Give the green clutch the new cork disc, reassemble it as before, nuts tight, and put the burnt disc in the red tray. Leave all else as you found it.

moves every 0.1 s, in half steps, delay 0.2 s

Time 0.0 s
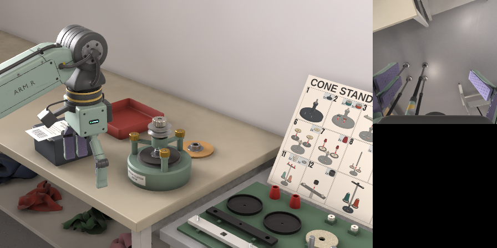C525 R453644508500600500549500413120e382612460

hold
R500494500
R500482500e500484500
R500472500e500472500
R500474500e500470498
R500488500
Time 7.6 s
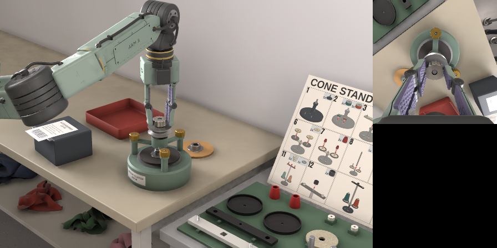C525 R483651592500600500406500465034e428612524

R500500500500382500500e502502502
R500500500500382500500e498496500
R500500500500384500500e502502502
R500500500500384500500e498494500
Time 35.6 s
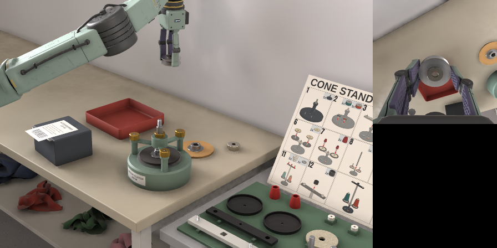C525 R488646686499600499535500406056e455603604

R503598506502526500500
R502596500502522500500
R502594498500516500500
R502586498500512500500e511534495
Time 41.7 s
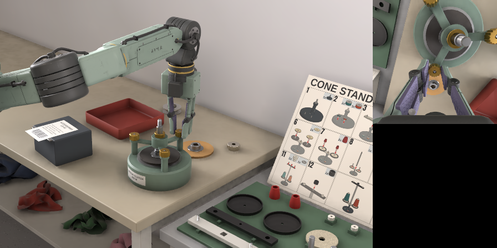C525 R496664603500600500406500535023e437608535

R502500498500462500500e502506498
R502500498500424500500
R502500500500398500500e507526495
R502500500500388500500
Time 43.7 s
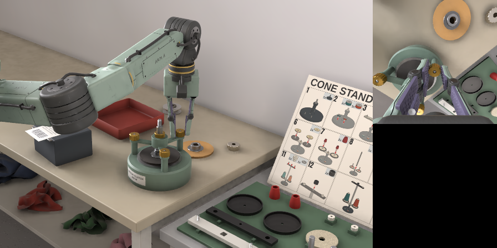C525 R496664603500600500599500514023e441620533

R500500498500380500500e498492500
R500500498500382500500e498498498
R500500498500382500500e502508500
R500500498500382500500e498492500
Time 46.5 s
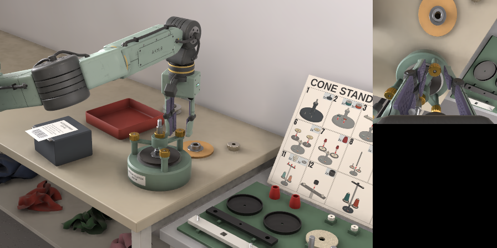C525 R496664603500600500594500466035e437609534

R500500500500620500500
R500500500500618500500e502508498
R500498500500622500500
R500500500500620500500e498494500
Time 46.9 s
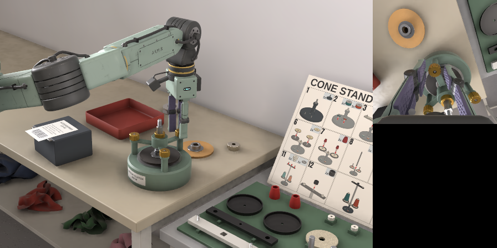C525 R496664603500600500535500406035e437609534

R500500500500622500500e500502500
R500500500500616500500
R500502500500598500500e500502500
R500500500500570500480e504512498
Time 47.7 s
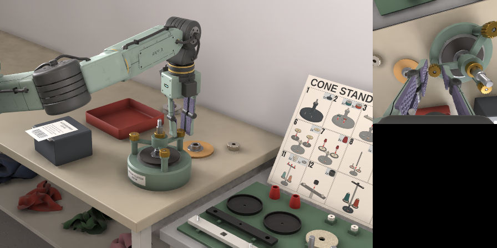C525 R496664603500600500420500440025e438611534

R500500500500382500500e508524499
R500500500500380500500
R500500500500380500500e508526499
R498500500500380500500e504514499
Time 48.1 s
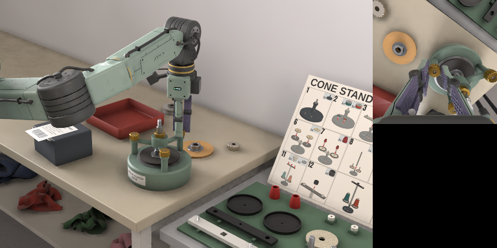C525 R496664603500600500480500402023e440617534

R498500500500382500500e498492500
R498500500500380500500e498498498
R498500500500380500500e502506500
R498500500500382500500e498492500
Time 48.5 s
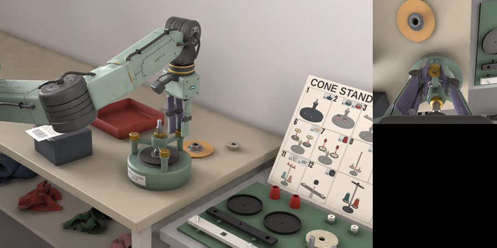C525 R496664603500600500572500430023e440620533

R500500498500380500500e498494500
R500500498498380500500e502508500
R500500498498382500500e498494500
R500500498500382500500e496492499
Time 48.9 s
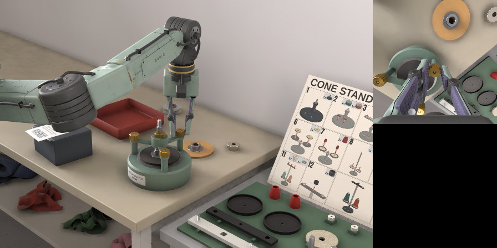C525 R496664603500600500599500511023e440619533

R500500498500380500500e502506500
R500500498500380500500e500504498
R500500498500378500500e498492500
R500500498500380500500e500502500
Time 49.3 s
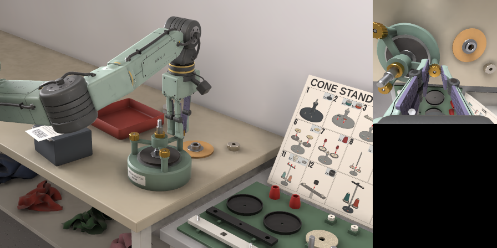C525 R496664603500600500556500583023e441620534

R500500498500380500500e504516499
R502500498500384500500
R502500498500402500500e504516499
R502500500500422500500
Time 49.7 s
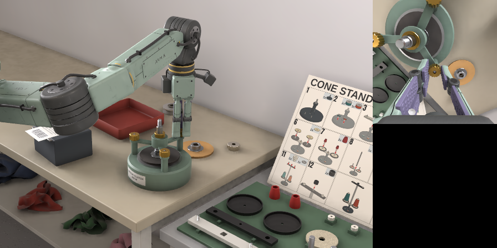C525 R496664603500600500470500596023e441621534

R502500500500456500500
hold
hold
hold
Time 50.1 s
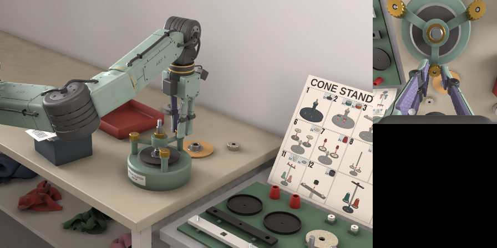C525 R496663603500600500430500572023e442624534

R502500500500540498512
R502500500500580498500e494484497
R502500500500606500500
R500500500502616500500e492474499
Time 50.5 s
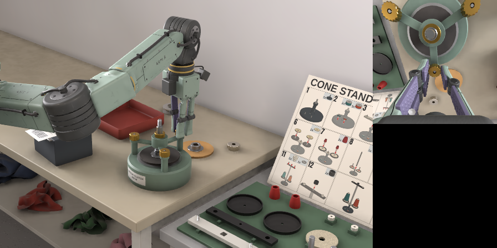C525 R496664603500600500444500583025e442624534

R500500500500620500500
R500500500500620500500e492472501
R500500500500620500500
R500500500500620500500e490470501
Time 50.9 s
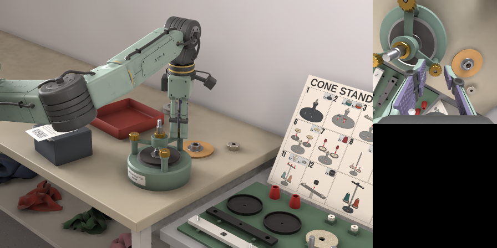C525 R496663603500600500526500597035e440619534

R500500500500618500500
R500500500500618500500e488468502
R500500500500620500500
R500498500500618500500
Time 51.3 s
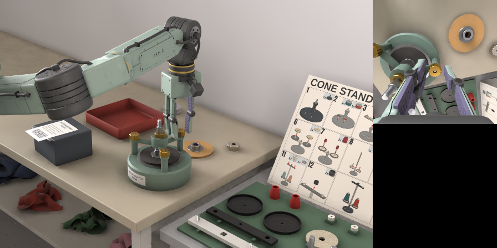C525 R496664603500600500591500541035e439613534

R500500500500618500500e498496500
R500500500500620500500
R500500500500622500500e500504498
R500500500500622500500
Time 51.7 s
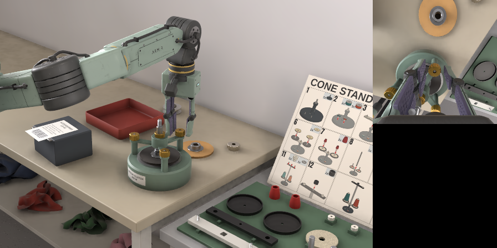C525 R496664603500600500590500457035e437609535

R500500500500620500500e502506498
R500500500500618500500
R500500500500618500500e500502498
R500500500500620500500e500504498
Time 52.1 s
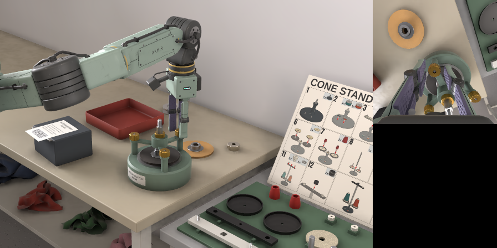C525 R496663603500600500523500403035e437609534

R500500500500620500500
R500500500500616500500e500502500
R500500500500600500500
R500500500500570500480
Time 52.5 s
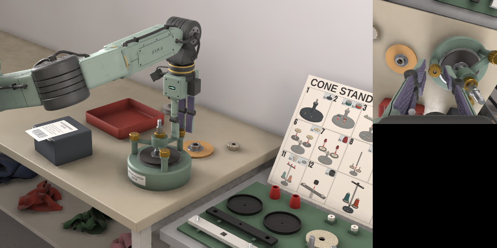C525 R496664603500600500440500420035e437609534

R500500500500506500500
R500500500500438500500
R500500500500400500500e509530495
R500500500500386500500
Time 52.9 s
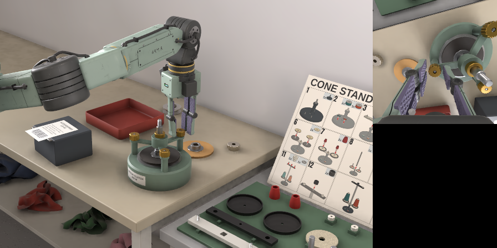C525 R496664603500600500420500440029e437609534

R500500500500380500500e510528499
R500500500500382500500
R500500500500382500500e508526499
R500500500500380500500
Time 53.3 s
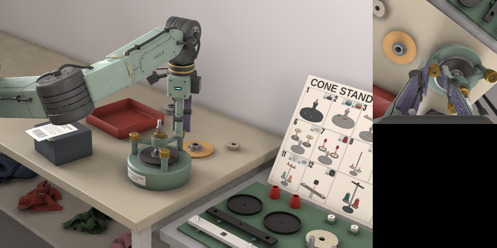C525 R496664603500600500491500400023e439616534

R498500500500380500490e500500500
R498500500500378500500e496490499
R498500500500380500500e500500500
R498500500500380500500e502508500
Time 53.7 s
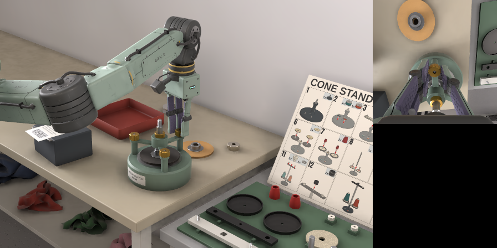C525 R496663603500600500571500430023e441620534

R498500498500382500500e498494500
R500500498500378500500e500498500
R500500498500382500500e502508500
R500500498500382500500e498494500
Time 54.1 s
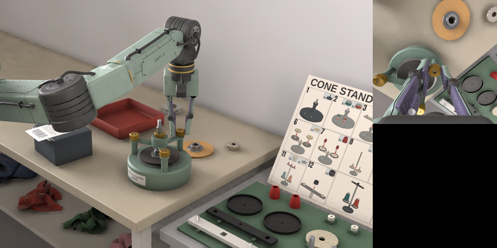C525 R496663603500600500599500511023e440619534

R500500498500382500500e498494500
R500500498500380500500e502506500
R500500498500382498500e498492500
R500500498500380498500e498496498
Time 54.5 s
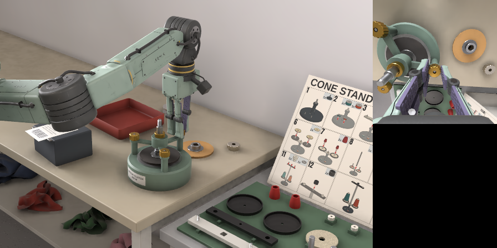C525 R496663603500600500555500583023e440619534

R500500498500380500500e502512498
R502500498500382500500
R502500498500402500500e506518501
R502500500500422500500
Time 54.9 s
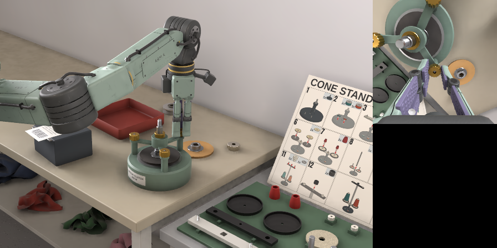C525 R496663603500600500470500596023e441620533

R502500500500456500500
R502500500500486500500
hold
hold
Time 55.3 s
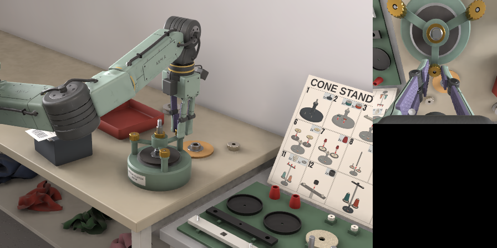C525 R496663603500600500430500572023e442624534

R502500500500540500512e496488499
R502500500500580500500
R502500500500606500500e492480497
R500500500500614500500e492474499
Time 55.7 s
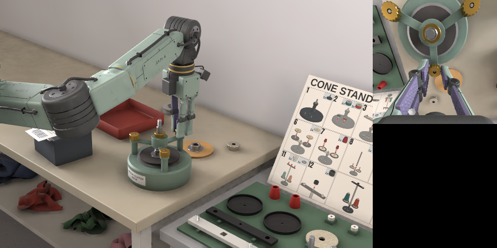C525 R496663603500600500445500584026e442623534

R500500500500618500500
R498500500500622500500e490472499
R500500500500620500500
R500498500500620500500e488466502
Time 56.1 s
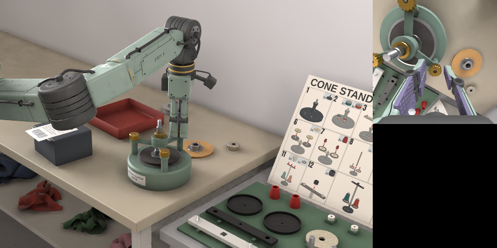C525 R496663603500600500525500597035e440618534

R500500500500618500500
R500500500500620500500e491468505
R500500500500618500500
R500498500500618500500e498494500
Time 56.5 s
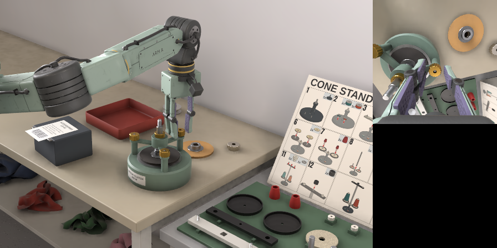C525 R496663603500600500591500541035e438612534

R500500500500618500500
R500502500500618500500e502504500
R500500500500618500500
R500500500500618500500e502506500
